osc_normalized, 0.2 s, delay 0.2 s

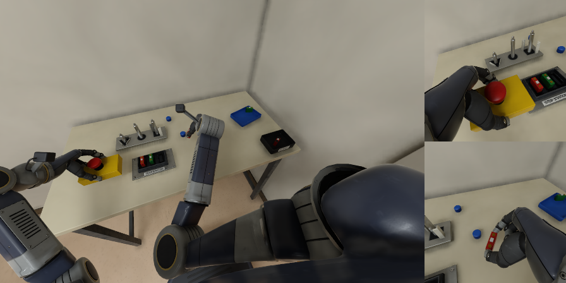R 560 -90 102, 35 45 -82, 79 -61 0, 22, tips 15 20 124, 15 71 125, 6 45 63, -10 43 56, -22 42 51. L 492 266 100, 0 -45 -89, -100 0 0, 70, tips 15 -4 124, 24 -89 125, 6 -89 125, -10 -43 56, -22 -42 51. Base. Head -20 50. Camera 105 -25 562, 60 -22 -77, -34 -94 0

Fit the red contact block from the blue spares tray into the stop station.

[-0.052, 0.217, -0.016, -0.012, 0.016, 0.234, 0.86, 0.000, 0.019, -0.007, 0.000, -0.019, -0.008, 0.000, 0.000, 0.000, 0.000, 0.000, 0.000, 0.000, 0.000, 0.000, 0.000, 0.000, 0.000, 0.000, 0.000, 0.000, -0.15, 0.000, -0.007, -0.005, -0.007, 0.010, -0.005, 0.000, 0.000, 0.000, 0.000, 0.000, 0.000, 0.000, 0.000, 0.000, 0.000, 0.000, 0.000, 0.000, 0.000]
